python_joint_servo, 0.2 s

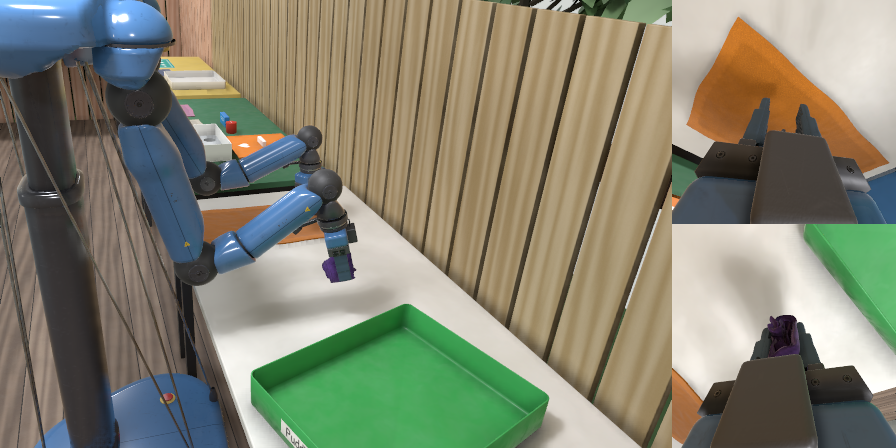R joints 1 8 119 -1 -112 13, 502 -227 907, 26 -2 -97, -25 -97 -5, 32. L joints 0 20 97 0 -112 -56, 554 216 871, 8 0 -100, -82 -56 -6, 40. Torso joints 653. Base. Camera 86 -1263 1557, 32 85 -43, 95 -32 7
right.servo_j([0.018, 0.139, 2.072, -0.018, -1.948, 0.234])
right.gripper.move(0.032)
left.servo_j([0.002, 0.340, 1.687, 0.001, -1.952, -0.973])
left.gripper.move(0.040)
torso.move(0.653)
base.move(0.000, 0.000, 0.000)

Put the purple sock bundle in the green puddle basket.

right.servo_j([0.123, 0.086, 2.135, -0.037, -1.944, 0.141])
